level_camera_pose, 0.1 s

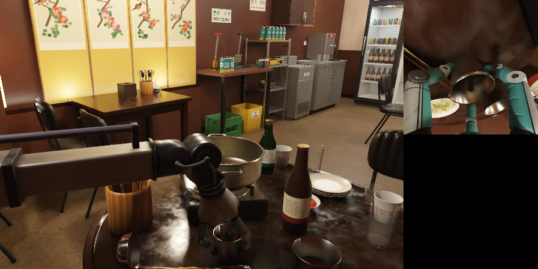R 67 466 610, 28 95 10, 90 -30 31, 54, tips 0 -39 146, 27 18 145, -28 17 145. Camera 513, 0 31 95, 100 0 0
R517616403528595510590470531054t500500500i500500500m500500500

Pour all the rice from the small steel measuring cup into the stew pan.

R517617403528595510590470531039t500532487i467479481m533480481
